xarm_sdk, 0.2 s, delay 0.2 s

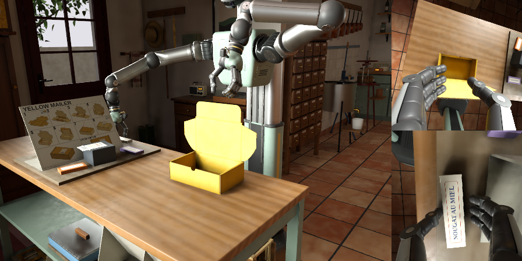R 582 -424 35, -1 21 -98, 94 33 6, 51, tips 0 -35 145, 23 33 147, 0 33 147, -23 35 146. L 482 329 355, 41 -1 -91, 31 -94 15, 40, tips 0 30 145, 23 -28 147, 0 -28 146, -23 -28 146. Base. Camera 1247 1222 510, -57 -79 -25, -81 59 -3
right.set_servo_cartesian([581.5, -423.7, 34.8, 176.6, -11.8, 109.8])
right.set_gripper_position(344)
right.move_thumb(0.0, -35.5, 145.1)
right.move_index(23.0, 33.1, 146.7)
right.move_middle(0.0, 33.3, 146.5)
right.move_ring(-23.0, 34.8, 146.5)
left.set_servo_cartesian([482.0, 328.6, 354.9, 170.6, -22.7, 21.7])
left.set_gripper_position(272)
left.move_thumb(0.0, 29.9, 144.7)
left.move_index(23.0, -28.2, 146.5)
left.move_middle(0.0, -28.2, 146.4)
left.move_ring(-23.0, -28.1, 146.2)
base.move(0.0, 0.0, 0.0)

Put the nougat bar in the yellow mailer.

right.set_servo_cartesian([580.4, -424.2, 33.7, 176.9, -12.0, 109.8])
right.set_gripper_position(300)
right.move_thumb(0.0, -36.0, 144.6)
right.move_index(23.0, 25.3, 146.7)
right.move_middle(0.0, 25.6, 146.6)
right.move_ring(-23.0, 29.2, 146.5)
left.set_servo_cartesian([481.9, 328.5, 355.1, 170.6, -22.6, 21.7])
left.move_thumb(0.0, 30.3, 144.6)
left.move_index(23.0, -28.2, 146.4)
left.move_middle(0.0, -28.2, 146.3)
base.move(0.0, 0.1, 0.0)
